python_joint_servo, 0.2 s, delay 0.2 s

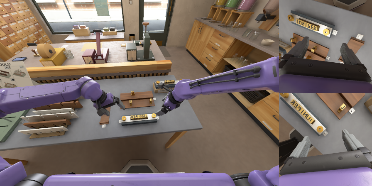R joints 163 13 14 130 1 -25 139, 432 -135 986, 21 28 -93, 87 -49 5, 94. L joints 129 59 52 127 96 67 -132, 409 137 987, 4 -36 -93, -16 92 -36, 94. Torso joints 745. Base. Camera 129 0 1458, 66 -1 -75, -1 -100 0
right.servo_j([2.842, 0.230, 0.253, 2.263, 0.009, -0.428, 2.418])
right.gripper.move(0.094)
left.servo_j([2.253, 1.022, 0.912, 2.220, 1.667, 1.168, -2.307])
left.gripper.move(0.094)
torso.move(0.745)
base.move(0.000, 0.000, 0.000)

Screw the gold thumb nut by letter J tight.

right.servo_j([2.881, 0.668, 0.166, 2.272, -0.121, -0.532, 2.071])
left.servo_j([2.314, 1.343, 0.888, 2.331, 1.628, 1.075, -2.131])
